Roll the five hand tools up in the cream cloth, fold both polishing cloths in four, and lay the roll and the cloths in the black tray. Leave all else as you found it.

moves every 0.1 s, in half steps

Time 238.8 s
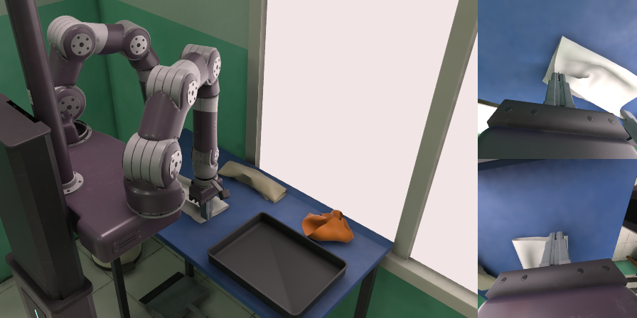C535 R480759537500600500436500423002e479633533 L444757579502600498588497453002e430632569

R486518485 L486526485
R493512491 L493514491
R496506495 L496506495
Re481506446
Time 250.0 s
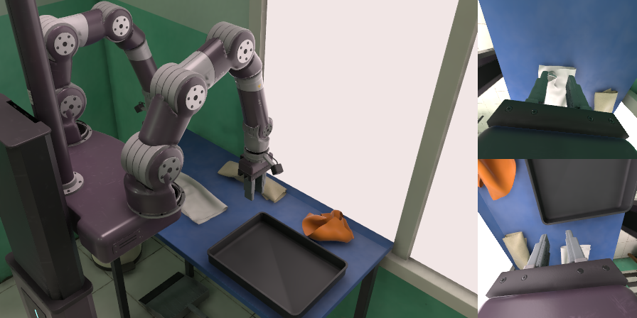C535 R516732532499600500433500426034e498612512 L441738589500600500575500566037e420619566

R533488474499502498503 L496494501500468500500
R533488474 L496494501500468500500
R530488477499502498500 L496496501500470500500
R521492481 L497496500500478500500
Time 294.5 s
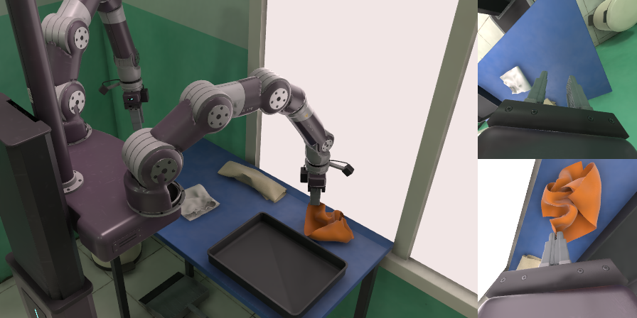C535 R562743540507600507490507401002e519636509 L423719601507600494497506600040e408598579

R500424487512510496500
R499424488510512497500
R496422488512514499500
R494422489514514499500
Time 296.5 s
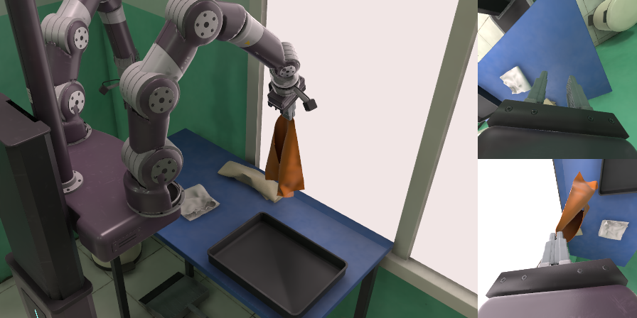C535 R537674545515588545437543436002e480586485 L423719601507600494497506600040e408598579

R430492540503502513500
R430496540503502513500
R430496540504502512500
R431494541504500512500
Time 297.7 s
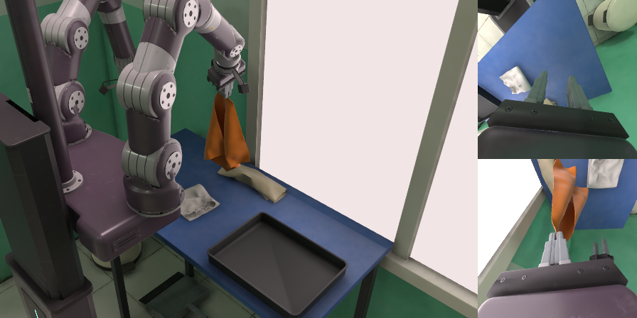C535 R491672573495587550426530440002e469585492 L422719601507600494497506600040e408598579

R432500540502496509500
R431500541505496509500
R432500540503498508500
R440498537502498509500
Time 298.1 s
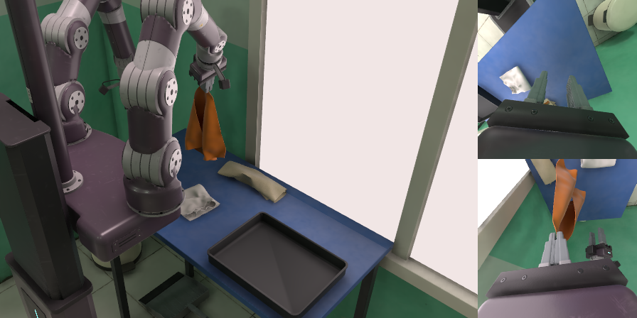C535 R477673582489586550425526439002e466586497 L422719601507600494497506600040e408598579

R455498527
R471498518502498503500
R485496507502498503500
R494498499
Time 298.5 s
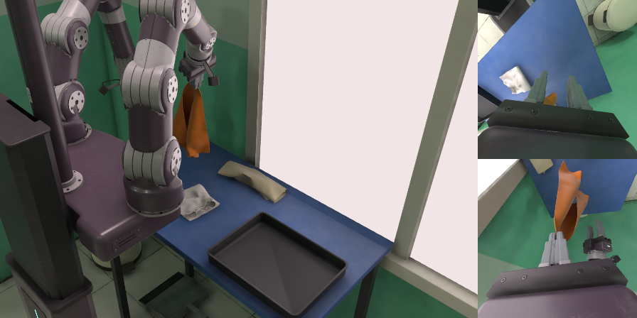C535 R471673587486585551425525439002e465587500 L422719601507600494497506600040e408598579

hold
hold
hold
hold
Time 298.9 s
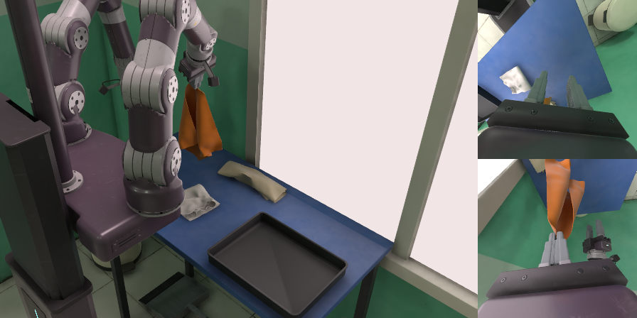C535 R470673587485585551425524439002e465587500 L422719601507600494497506600040e408598579

hold
hold
hold
R502498496
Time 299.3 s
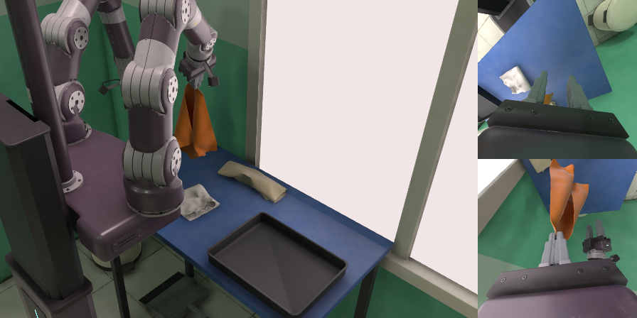C535 R470673587485585551425524438002e465587500 L422719601507600494497506600040e408598579

hold
hold
hold
hold
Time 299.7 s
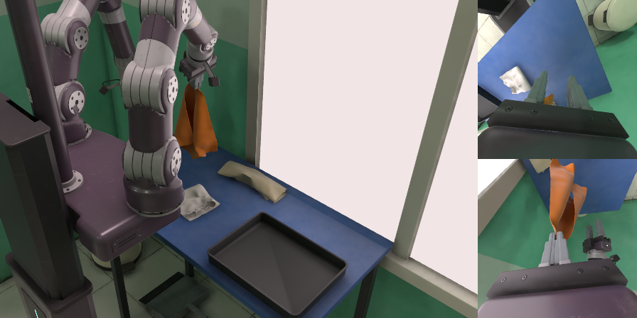C535 R470673587485585551425524438002e465587500 L422719601507600494497506600040e408598579

hold
hold
hold
hold
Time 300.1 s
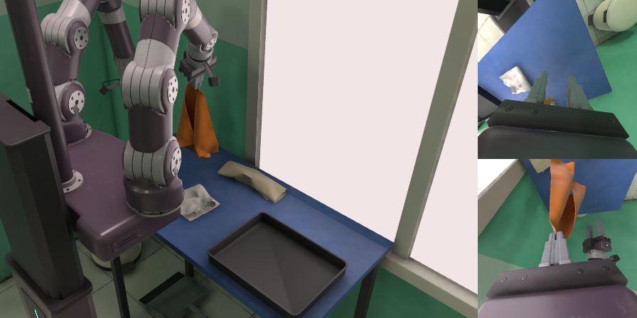C535 R470673587485585551425524438002e465587500 L422719601507600494497506600040e408598579

hold
hold
hold
hold
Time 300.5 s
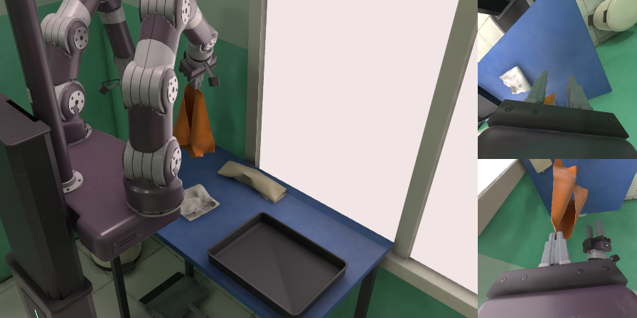C535 R470673587485585551425524438002e465587500 L422719601507600494497506600040e408598579

hold
hold
hold
hold
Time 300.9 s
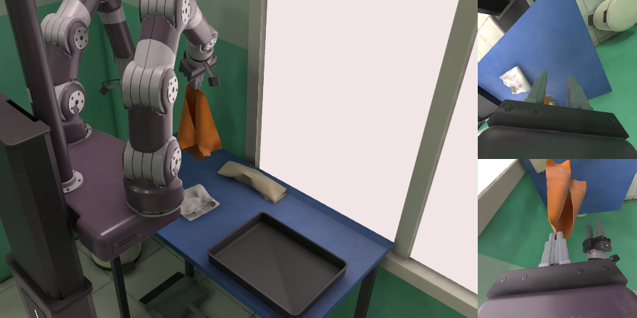C535 R470673587485585551425524438002e465587500 L422719601507600494497506600040e408598579

hold
hold
hold
hold
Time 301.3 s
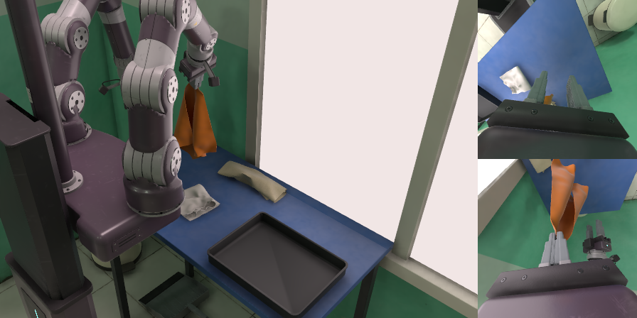C535 R470673587485585551425524438002e465587500 L422719601507600494497506600040e408598579

hold
hold
hold
hold
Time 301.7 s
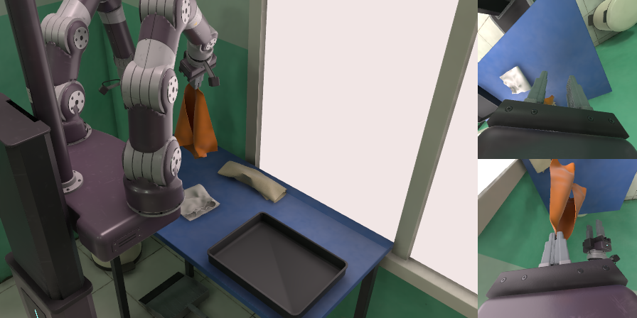C535 R470673587485585551425524438002e465587500 L422719601507600494497506600040e408598579

hold
hold
hold
hold
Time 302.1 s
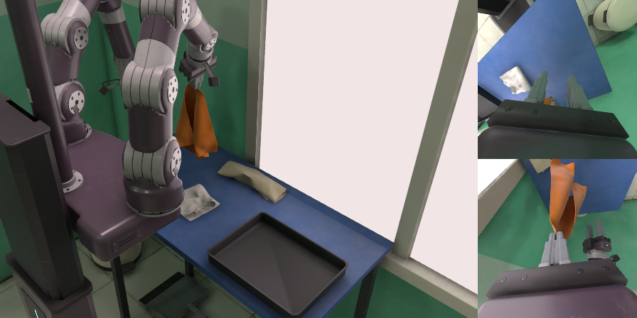C535 R470673587485585551425524438002e465587500 L422719601507600494497506600040e408598579

hold
hold
hold
hold
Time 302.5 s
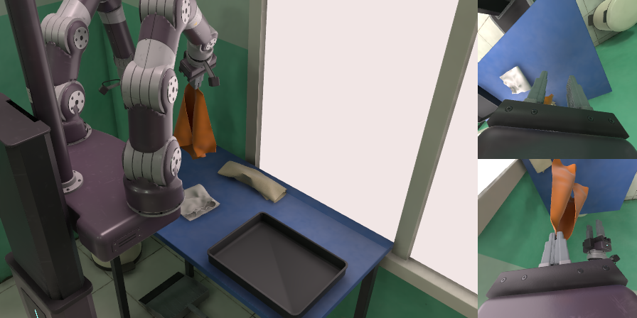C535 R470673587485585551425524438002e465587500 L422719601507600494497506600040e408598579

hold
hold
hold
hold
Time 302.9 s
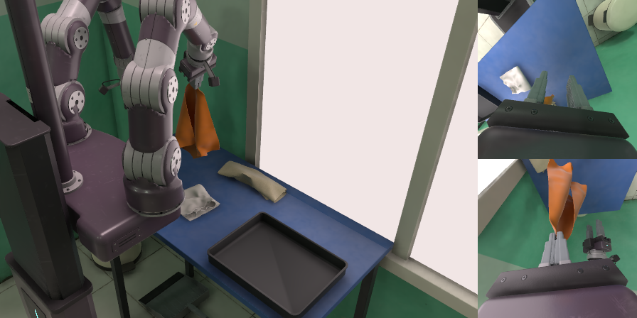C535 R470673587485585551425524438002e465587500 L422719601507600494497506600040e408598579

hold
hold
hold
hold
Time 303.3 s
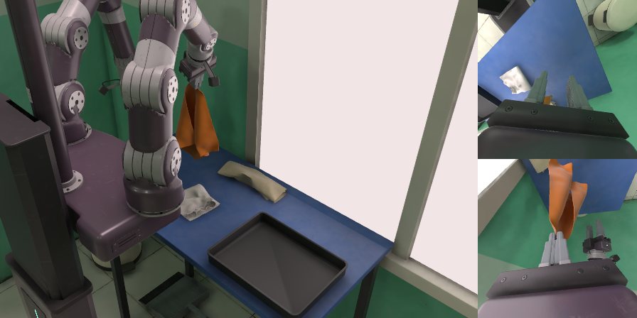C535 R470673587485585551425524438002e465587500 L422719601507600494497506600040e408598579

hold
hold
hold
hold
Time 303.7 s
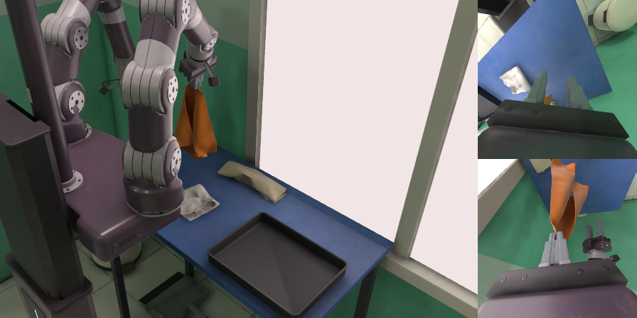C535 R470673587485585551425524438002e465587500 L422719601507600494497506600040e408598579

hold
hold
hold
hold
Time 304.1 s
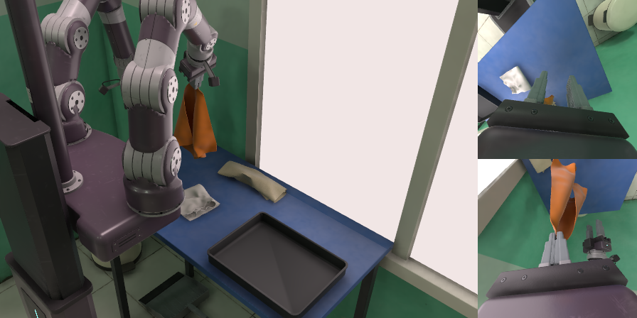C535 R470673587485585551425524438002e465587500 L422719601507600494497506600040e408598579

hold
hold
hold
hold
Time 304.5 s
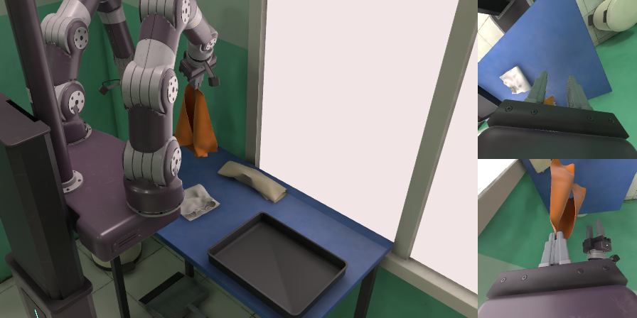C535 R470673587485585551425524438002e465587500 L422719601507600494497506600040e408598579

hold
hold
hold
hold
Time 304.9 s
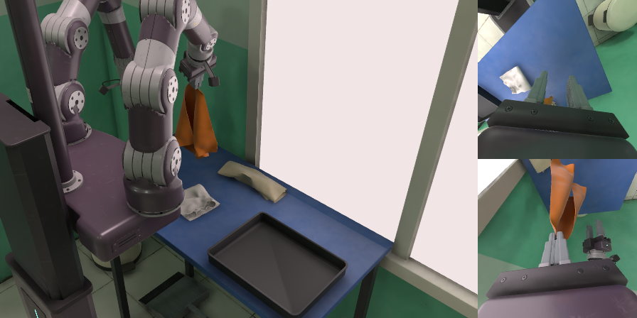C535 R470673587485585551425524438002e465587500 L422719601507600494497506600040e408598579

hold
hold
hold
hold
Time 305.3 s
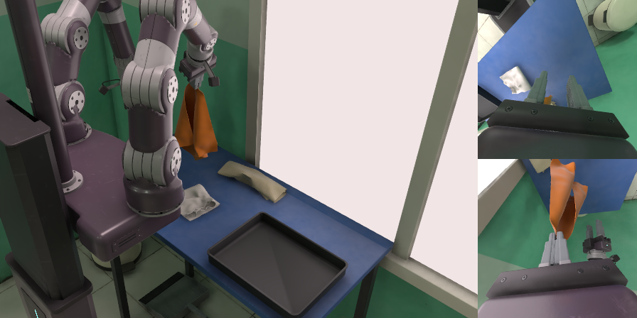C535 R470673587485585551425524438002e465587500 L422719601507600494497506600040e408598579

hold
hold
hold
hold
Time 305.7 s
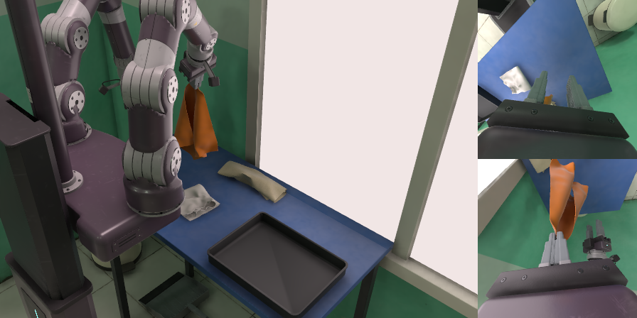C535 R470673587485585551425524438002e465587500 L422719601507600494497506600040e408598579

R502498496500506503500 L502498499499502498500
R503498495498512504500 L504498499
R505496493498520507500 L509498498499504496500
R506496495497526510500 L512500499499506493500
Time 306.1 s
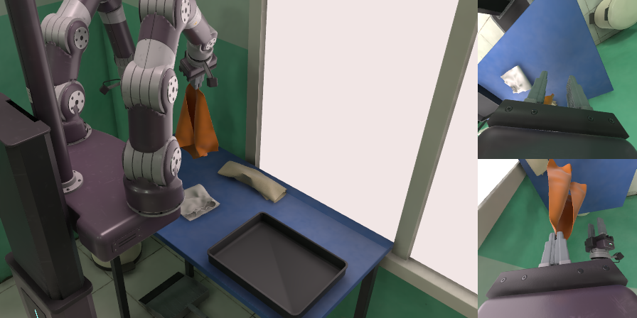C535 R471672586487585551419521445002e465587499 L424719601508599493499507600040e408598579

R508498494499530511500 L512500499499506493500
R509498493497532512500 L512498499498506491500
R509498493497532512500 L513498500498506491500
R511498494497534512500 L513498500500508490500
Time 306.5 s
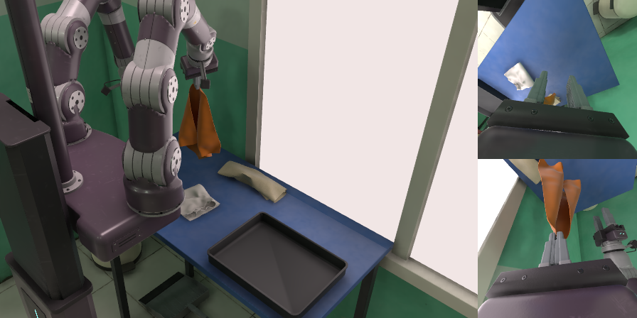C535 R473672585492585552407512465002e465586498 L426719601514599491504508600040e407599580

R509498493496534511500 L514500499500508490500
R509498493496532511500 L514498499498506491500
R508496494497532512500 L512498499499506493500
R509498493497532512500 L512498499499506493500
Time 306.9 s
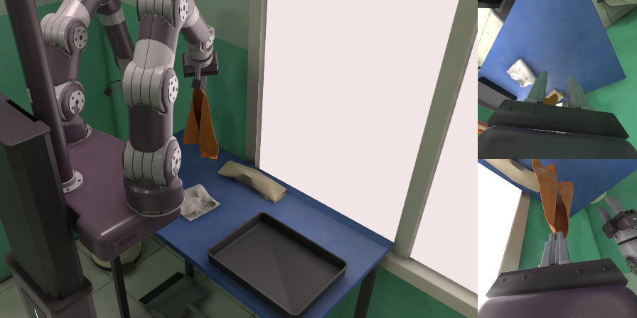C535 R475672585496586551401504486002e465585498 L429719602519598489509509599040e407600580

R509498493497532512500 L512498499498508491500
R509498493497534512500 L512500499498508491500
R509498493497534512500 L513500500498506491500
R509498493497532512500 L514498499498506491500
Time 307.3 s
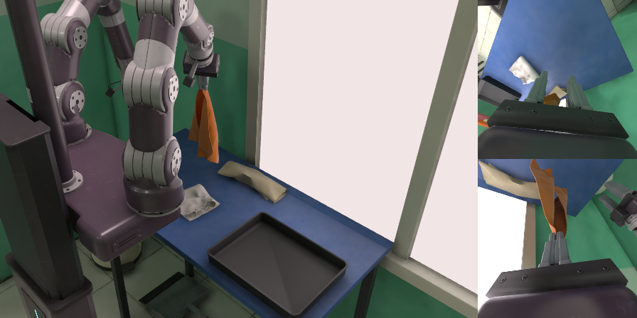C535 R477672584501587549401493515002e464585498 L432720602525596487516510598040e407602582

R509498493496532511500 L513498497498506491500
R509498493496534511500 L512498499498508491503
R509498493497534512500 L512500499498508491500
R509498493497532512500 L512500499499506493500
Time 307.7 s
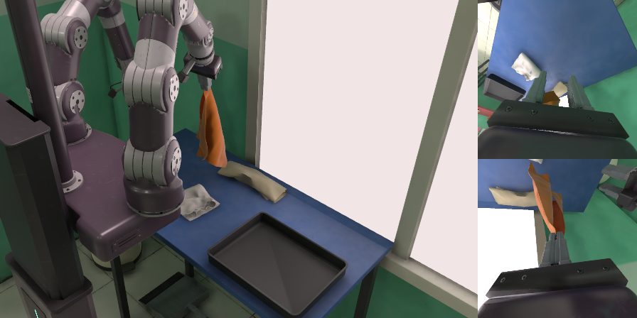C535 R479672583505589546409485539002e464585498 L435720602530594484522510597043e406603583

R509498493497532512500 L513498497499506493500
R509498493497532512500 L514498499498508491500
R507498492497534512500 L513498500498506491500
R507500492497534512500 L512498499498506491500
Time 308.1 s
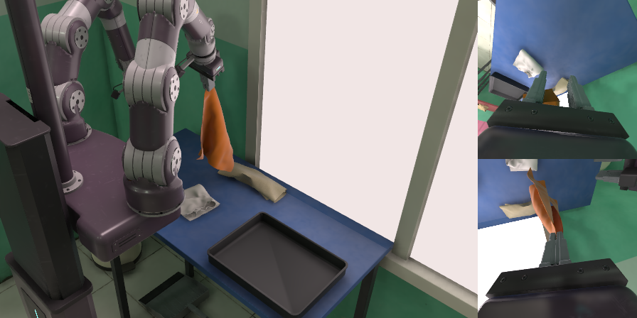C535 R481672582507591542424478561002e465585499 L438720603535592481527510596043e407605584

R508498494500532513500 L512498499500506490500
R509498495501532512500 L512498499500508490500
R508498494503534510500 L513498497498508491500
R508498494504534512500 L513500500499506493500
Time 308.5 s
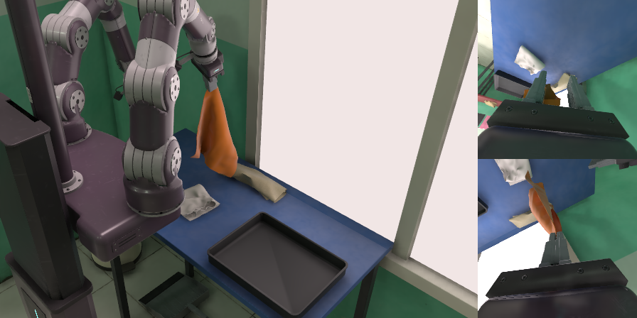C535 R483672581509591540444471577002e465585499 L440720603540589478533509594043e406607586

R508496494504532512500 L512500499499506493500
R508498494503532510500 L512498499498506491500
R509498495503534510500 L512498499498506491500
R508498497505534509500 L513498497498508491500
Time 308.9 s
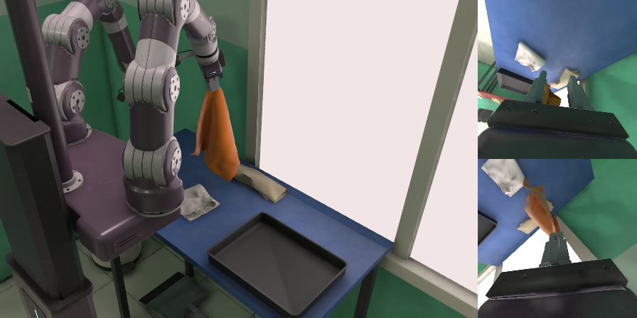C535 R485672580511591540467465588002e465585499 L443720603544586475538508592043e407609587

R508498494505534509500 L513498497498508491500
R508498494504532512500 L512498499498506491500
R508500494504532512500 L512498499498506491500
R509500495503534510500 L513498500499506493500
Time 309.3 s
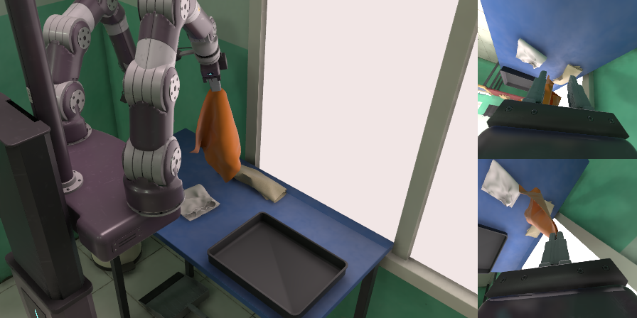C535 R487672580514591540493461592002e465585499 L446720603548583471543507590043e407611589

R509498495503534510500 L512498499499506493500
R506498495503534510500 L512498499498508491500
R506498495503532510500 L513498497498508491500
R508498494504532512500 L513498497498506491500
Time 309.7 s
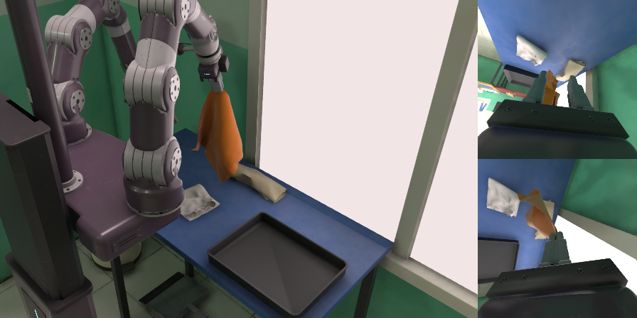C535 R488672580516591538520460589002e465585499 L448720603551580467549505587043e408614591

R508498494504534512500 L512498499498506491500
R508500494503534510500 L512498499498506491500
R509500495503532510500 L512498499500506490500
R509498495505532509500 L512498499501506492500
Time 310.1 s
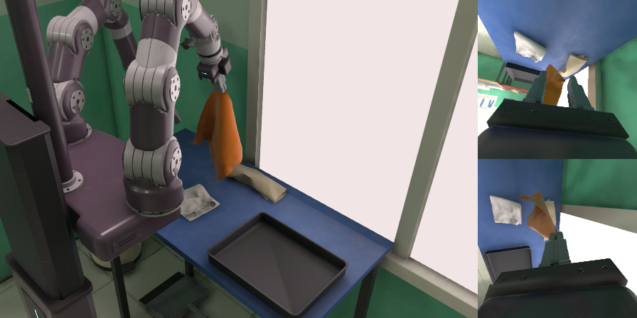C535 R490672579517592536545460580002e466586500 L451720604554576464553503585043e408616592

R506498495505532509500 L512498499499508493500
R506498495505530509500 L512498499499506493500
R506498495503522508500 L508498497498504494500
R503498495501514504500 L505498496499502496500
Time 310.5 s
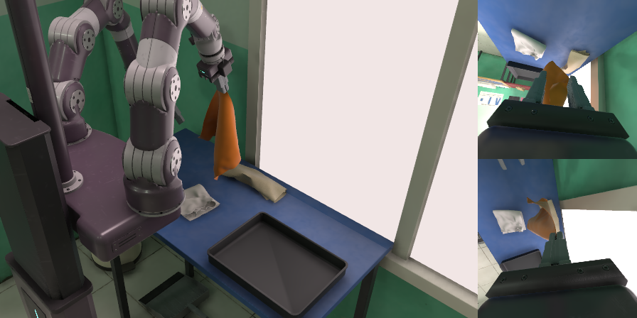C535 R492672579519592535564462567002e466586500 L453720604556573460557501582043e409618594

hold
R499498496501502502500 L500498497
hold
R500498497500500500500
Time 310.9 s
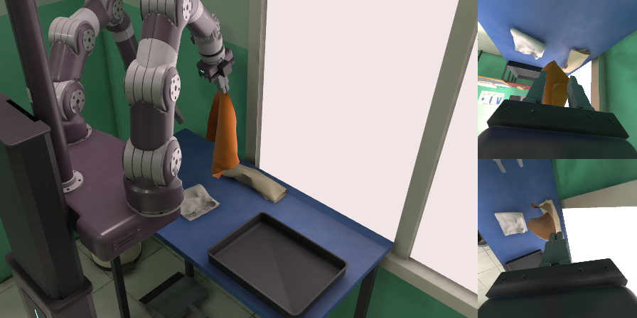C535 R492672579519592534566462565002e466586500 L454720604557572460557500582043e409619594

hold
hold
hold
hold
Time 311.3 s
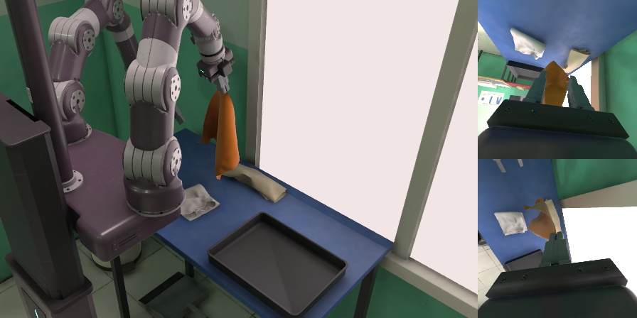C535 R492672579519592534566463565002e466586500 L454720604557572460557500582043e409619594

hold
hold
hold
hold
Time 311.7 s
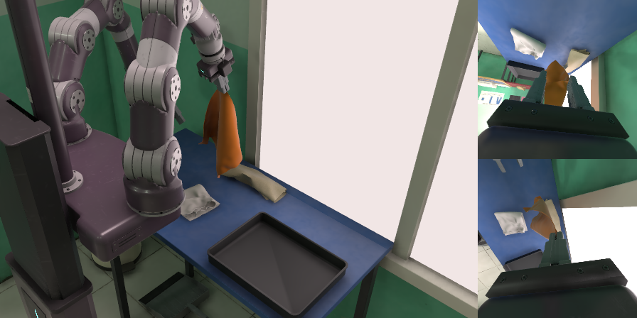C535 R492672579519592534566463565002e466586500 L454720604557572460557500582043e409619594

hold
hold
hold
hold
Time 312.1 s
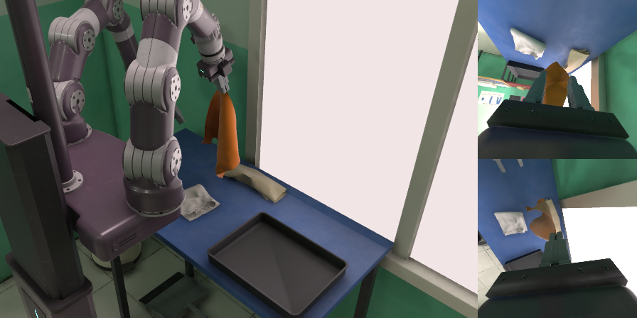C535 R492672579519592534566463565002e466586500 L454720604557572460557500582043e409619594

hold
hold
hold
hold
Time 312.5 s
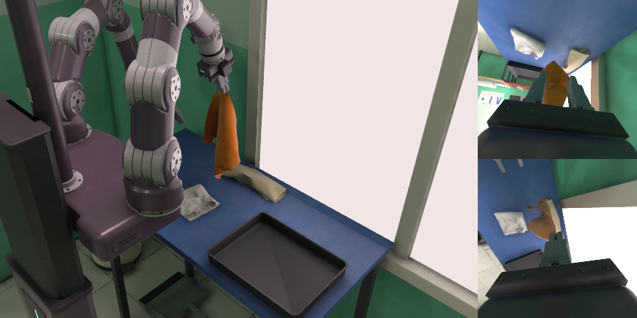C535 R492672579519592534566463565002e466586500 L454720604557572460557500582043e409619594

hold
hold
hold
hold
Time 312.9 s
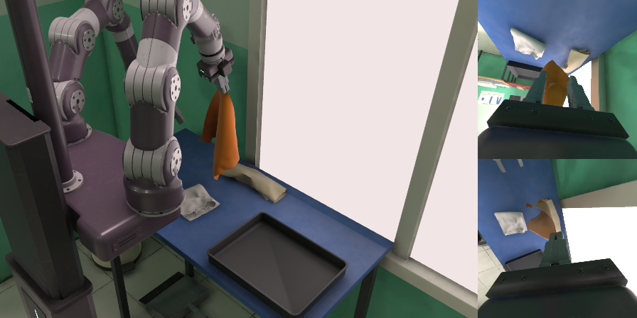C535 R492672579519592534566463565002e466586500 L454720604557572460557500582043e409619594

hold
hold
hold
hold
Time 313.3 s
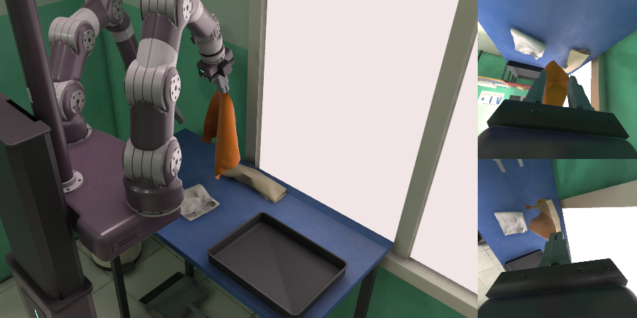C535 R492672579519592534566463565002e466586500 L454720604557572460557500582043e409619594

hold
hold
hold
hold
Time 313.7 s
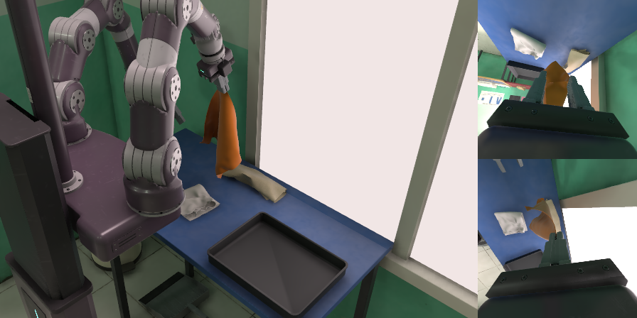C535 R492672579519592534566463565002e466586500 L454720604557572460557500582043e409619594

hold
hold
hold
hold
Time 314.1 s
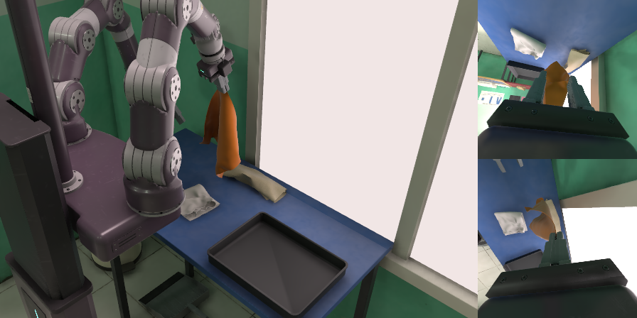C535 R492672579519592534566463565002e466586500 L454720604557572460557500582043e409619594

hold
hold
hold
hold
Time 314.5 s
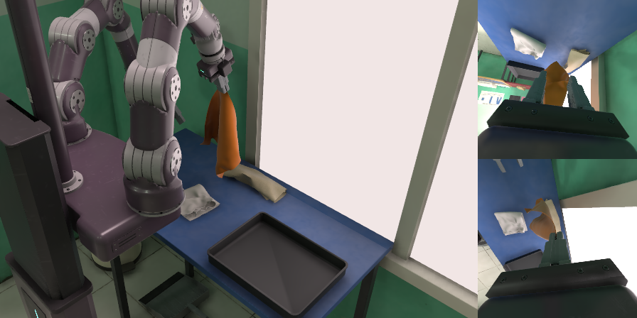C535 R492672579519592534566463565002e466586500 L454720604557572460557500582043e409619594

hold
hold
hold
hold
